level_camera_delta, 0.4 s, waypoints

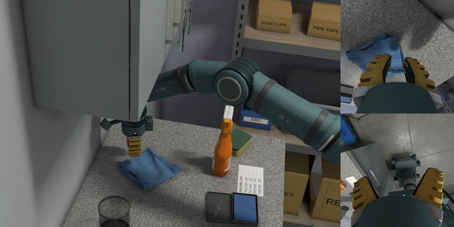R 714 810 1202, 0 100 0, 95 0 -31, 87. L -63 1002 1202, 0 100 0, -16 0 99, 28. Camera 1058, 3 59 81, 100 -5 0

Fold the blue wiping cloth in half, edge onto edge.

L484501495501553499498
